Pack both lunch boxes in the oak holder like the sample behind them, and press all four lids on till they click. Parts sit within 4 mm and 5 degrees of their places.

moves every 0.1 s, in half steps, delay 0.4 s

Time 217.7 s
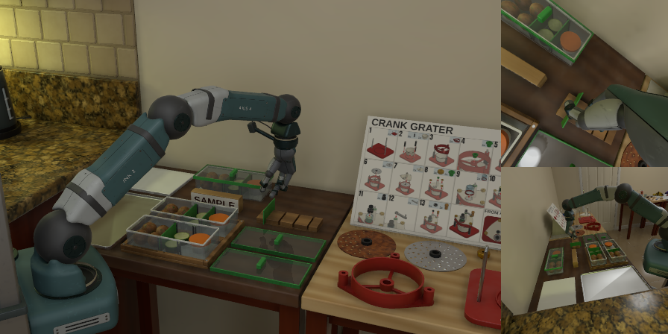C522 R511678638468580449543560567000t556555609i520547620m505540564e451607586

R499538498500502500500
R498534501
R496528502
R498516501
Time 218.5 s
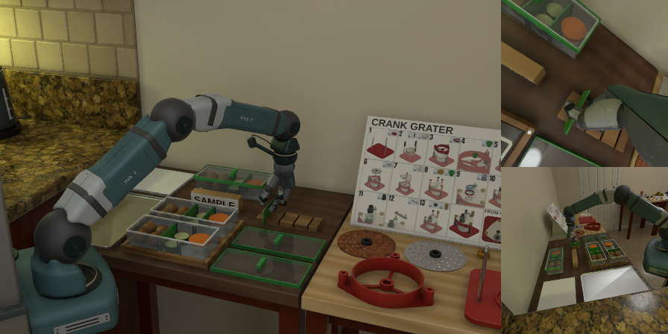C522 R510689638467580449544560567000t556555609i520547620m505540564e452609587

hold
Rt491501502
Rt491501502
Rt491501502
Rt491501502
Rt491500502
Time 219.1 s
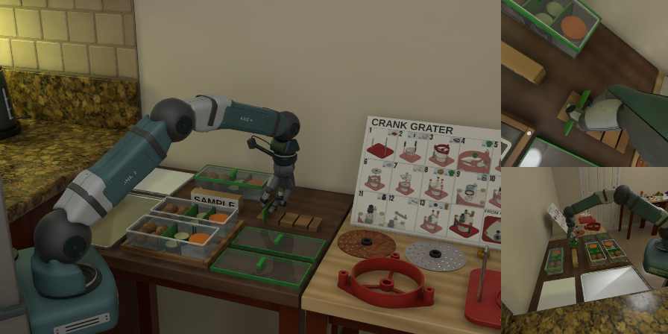C522 R510689638467580450544560567000t548556611i520547620m505540564e452609587

Rt490499501
Rt490497502
Rt489496503
Rt489496503
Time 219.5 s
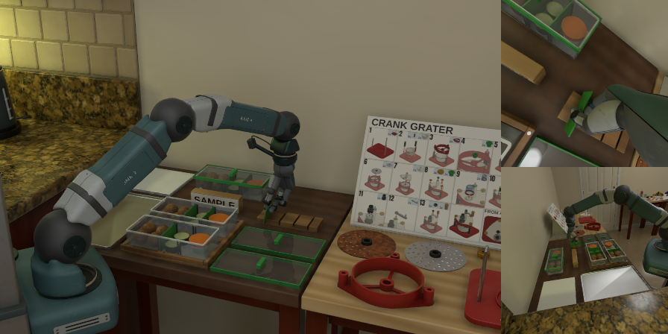C522 R510689638467580450544560567000t539557613i520547620m505540564e452609587

hold
R500498500t491497502
R500486500t493498501
R500468500
R499444498t494499501
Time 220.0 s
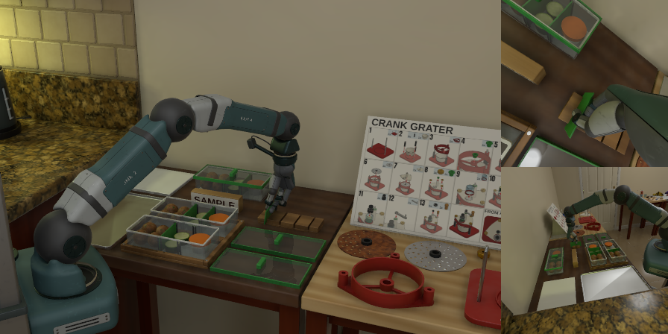C522 R510689638467580450544560567000t535555614i520547620m505540564e452609587

R494430496
R470436476502500499500
R445450452503500497500
R427468435503500497500
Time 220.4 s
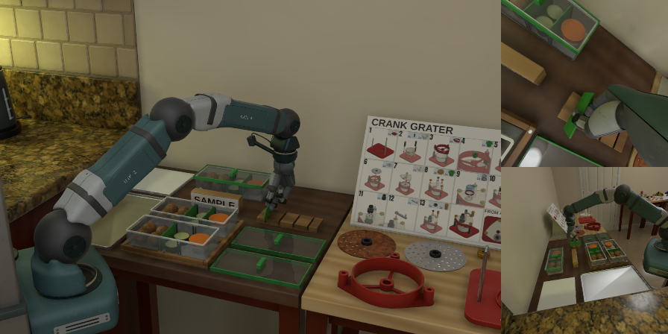C522 R510686638467580450544560567000t535555613i520547620m505540564e452608586

R421484431503500497500
R422494433503498497500
R419494432503498497500
R418496430503500497500
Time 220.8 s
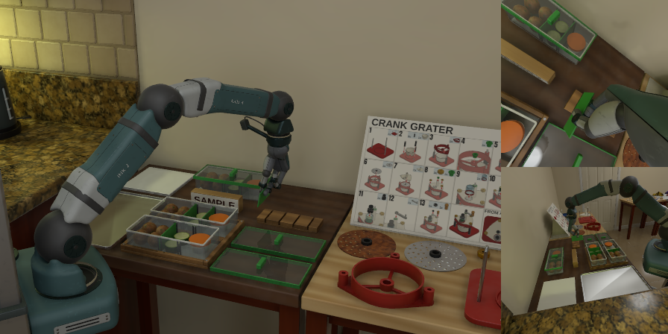C522 R505674633468581451544559568000t535555613i520547620m505540564e445597581

R418496430
R421496431501500497500
R421496431503500497500
R422498433503500497500
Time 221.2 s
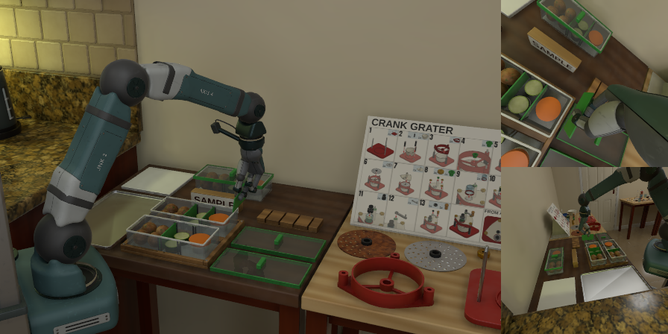C522 R486671617472583453546555570000t536555613i520547620m505540564e425579564

R426502438
R443510452500500500500
R463514468502500499500
R482510484
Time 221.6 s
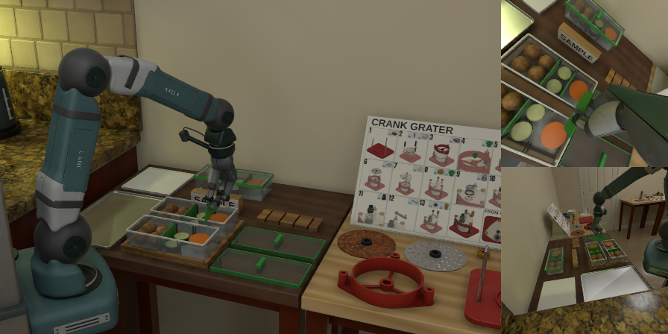C522 R471671604474585455547552571000t536555613i520547620m505540564e413573553

hold
hold
hold
R500510504498498501500
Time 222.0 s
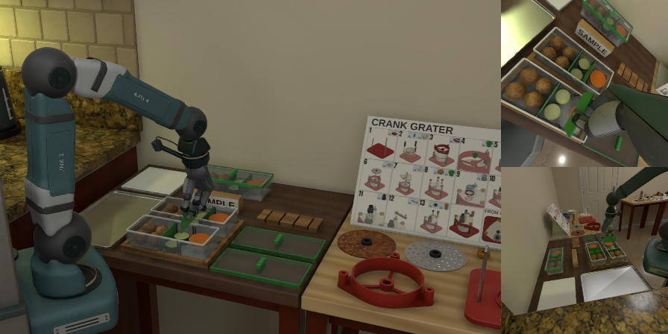C522 R459672593475586456548550572000t536555613i520547620m505540564e401572543

R500518506
R501518502
R499512498498500501500
R499510498497500503500
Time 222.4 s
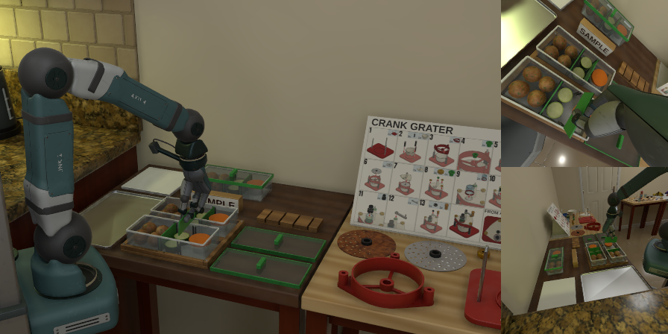C522 R458673593475586456548551572000t536555613i520547620m505540564e400572543

R503512501494500507500
R504514505491500510500
R505514507490498513500
R499514507493496509500
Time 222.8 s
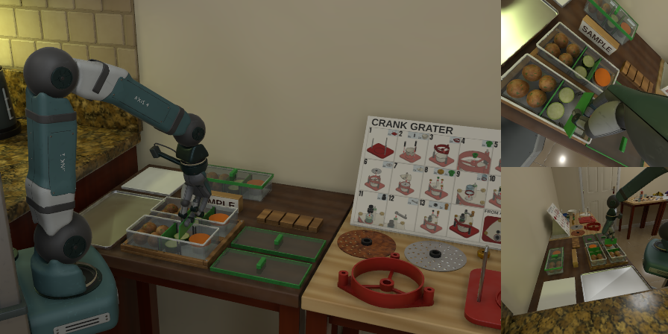C522 R458676593475585455547552571000t536555613i520547620m505540564e403572545

R490514508495494504500
R491520504
R494524502500498500500
R498518501
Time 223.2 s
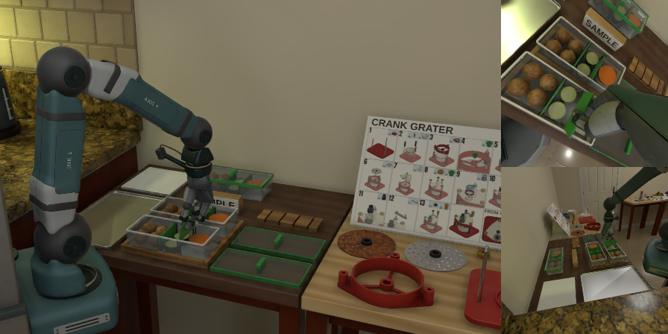C522 R458679594469580449542560568000t536555613i520547620m505540564e409573550

hold
hold
hold
Rt501501500
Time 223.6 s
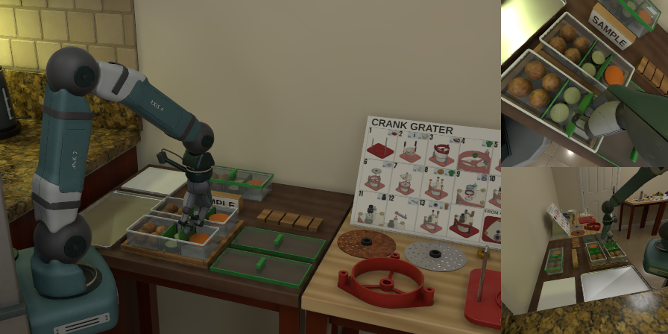C522 R457683595469579448540561569000t536555613i520546620m505540564e410573552

hold
hold
Rt501500500
hold
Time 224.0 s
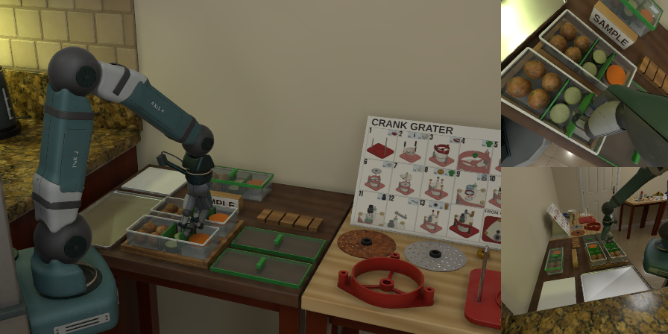C522 R457684595469580448540561569000t536555613i520546620m505540564e411573552

hold
hold
Rt500500501
hold
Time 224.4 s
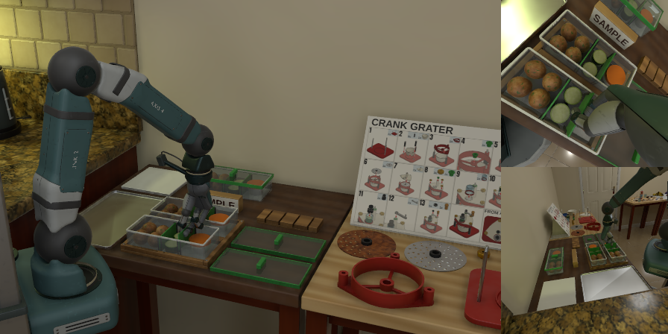C522 R457683595469580448540561569000t539555613i520547620m505540564e411573552

hold
Rt512501497
R500496500t511501497
R502480499t510501496
R509466501t509501496
R544468506t509501496
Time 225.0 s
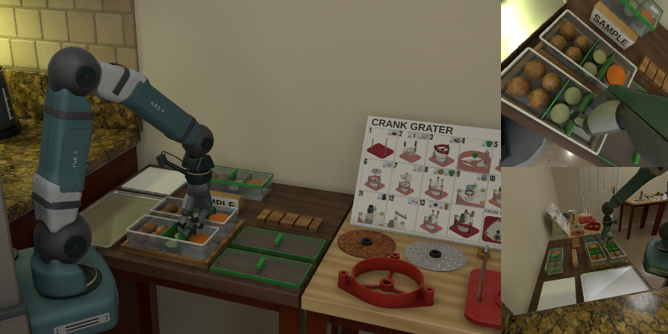C522 R457683595469580448540561569000t542555613i520547620m505540564e411573552

R581482512t509501496
R604494515t509502495
R608498515500498500500t507502496
R609500517
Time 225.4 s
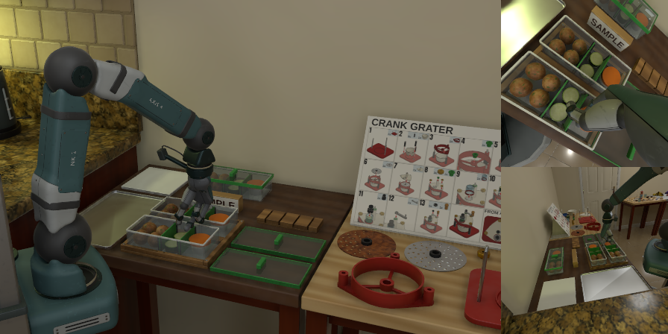C522 R459679595470580448540560569000t555557609i520547620m505540564e409573551

R609500517
R609502517
R608502515
R607508516
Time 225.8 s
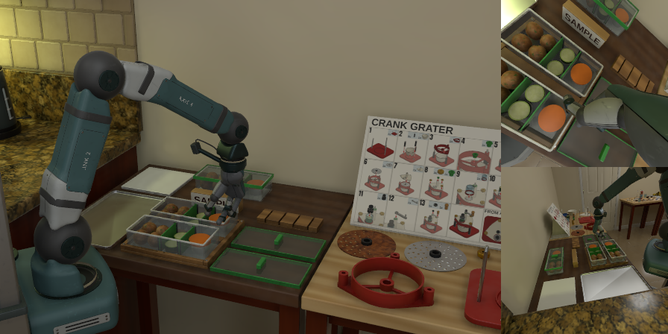C522 R480677598469579447539561569000t565559603i520547620m505540564e421576558

R600514516
R575526512
R544530507501500497500
R519520503
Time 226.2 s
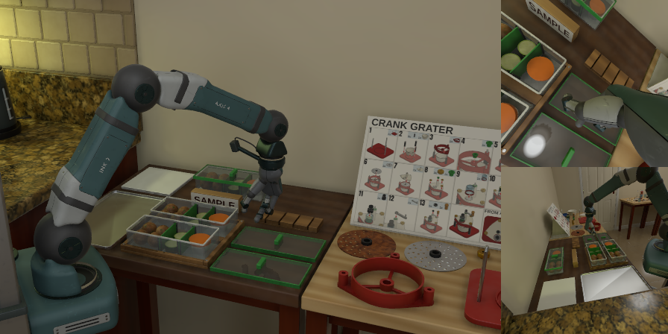C522 R506678602469579447539561569000t566559603i520547620m505540564e442588566

hold
R500502500
hold
Rt494501503i500498500
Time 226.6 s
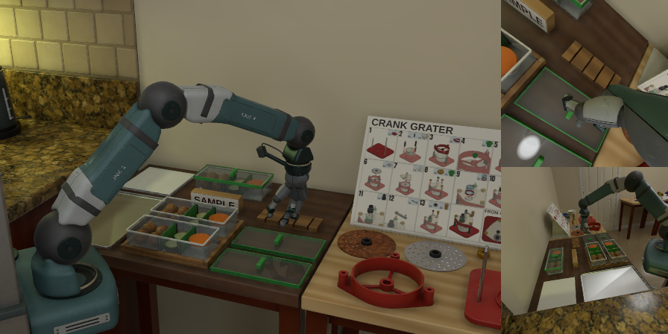C522 R517682604470580448540561569000t566559603i520547620m505540564e450595569

Rt491502504
hold
hold
hold
hold
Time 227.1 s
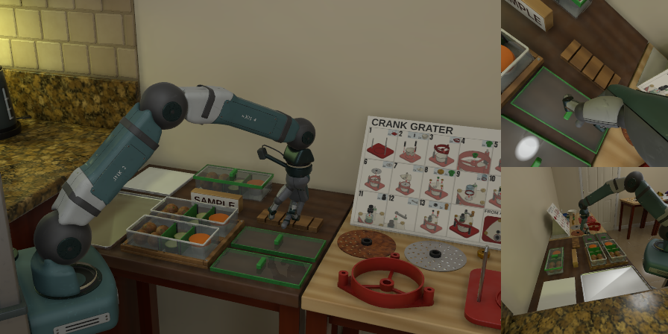C522 R517683604470580448540560569000t563559605i520546620m505540564e451595569

hold
hold
hold
hold
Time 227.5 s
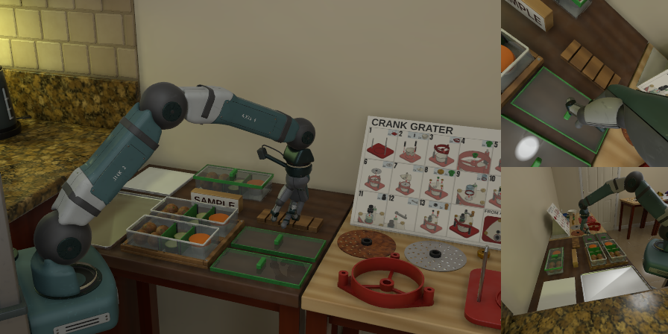C522 R517683604470580448540560569000t557561607i520545620m505540564e451595569

R500516500t500497501
R502532499500498500500
R501538502
R501536502
R496534502
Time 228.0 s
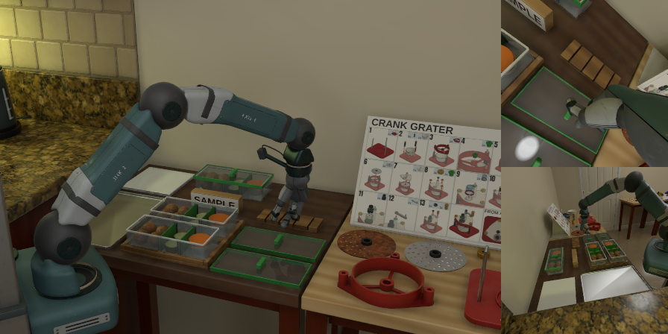C522 R517684604470580448540560569000t557561607i520545620m505540564e451595569

R496528502
R498514501
R500504500
hold
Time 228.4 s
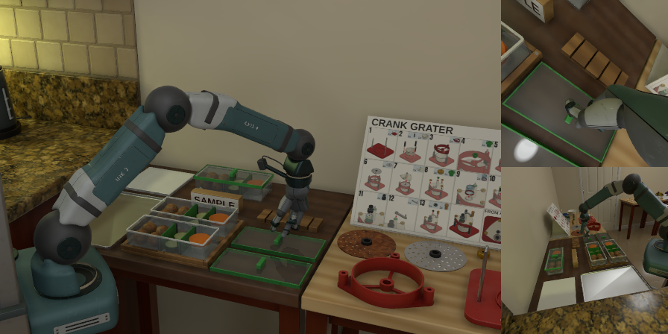C522 R517692604470580448539560570000t557558608i520545620m505540564e453598571

hold
Rt494500503
hold
Rt493500502
Rt493499502
Rt493499502
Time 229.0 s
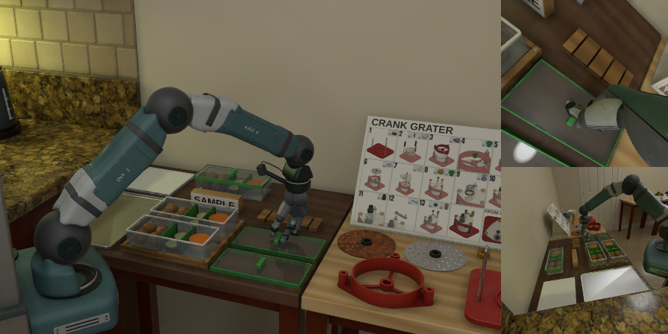C522 R517694604471580448539560570000t557558608i520545620m505540564e453598571

Rt493498503
Rt494497503i501501500
Rt494496503i501502500
Rt493496503i501503500
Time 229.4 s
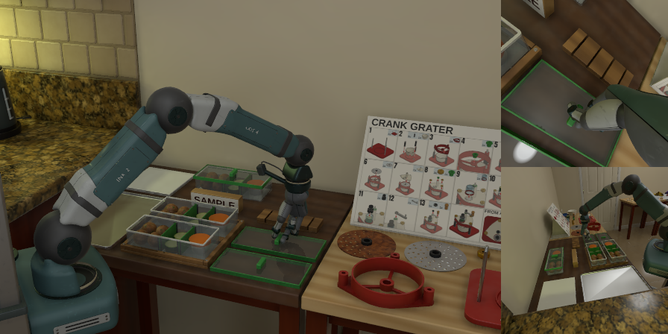C522 R517694604471580448539560570000t548558611i520545620m505540564e453598571

Ri500502500
Rt494497503
hold
R500498500
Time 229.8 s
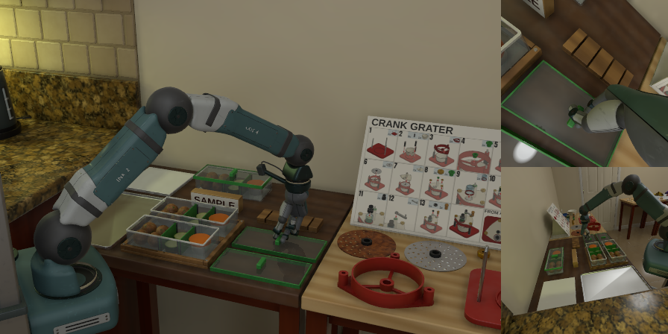C522 R517694604471580448539560570000t546556612i521545619m505540564e453598571

R500484500
R500466500
R498440501
R491422504
R463428516499500503500
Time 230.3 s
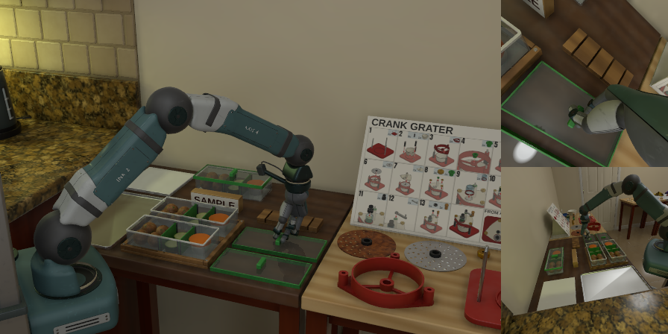C522 R517694604471580448539560570000t545556612i520545619m505540564e453598571

R434446530497500503500
R415468540497500503500
R406486544497500503500
R403498543495500504500
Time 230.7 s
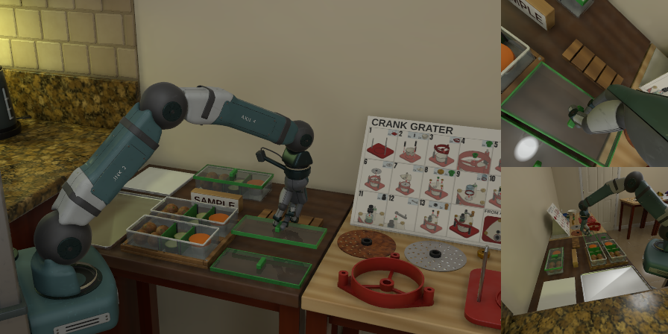C522 R515680605471580448539560570000t545556612i520545619m505540564e448593569

R403500543495500504500
R405500542495502504500
R405500542
R405500542496500502500
